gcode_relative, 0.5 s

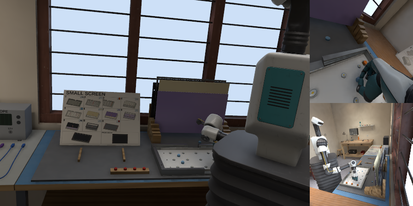R 299 -427 849, 0 0 -100, -26 -97 0, 0, tips 18 37 107, 19 53 108, 6 43 74, -10 40 66, -21 39 60. Base. Camera -128 858 1433, 54 -81 -25, -82 -57 8

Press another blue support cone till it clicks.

G91 G1 X-0.3 Y0.6 Z-11.8 A0.0 B0.0 C0.0 S0.1
M100 (thumb) 0.0 3.5 -1.3
M100 (index) 1.0 -4.3 -2.2
M100 (ring) 0.1 0.6 -1.4
M100 (little) -0.4 0.4 -1.7
